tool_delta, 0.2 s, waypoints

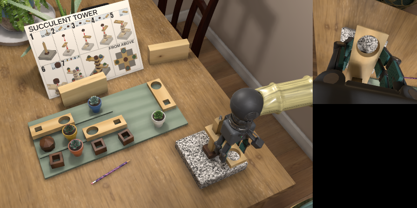R 250 951 588, -1 100 1, -91 0 -42, 57. Camera 1123, 2 78 63, 100 -2 0

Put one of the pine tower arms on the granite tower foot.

R500499507500500500490
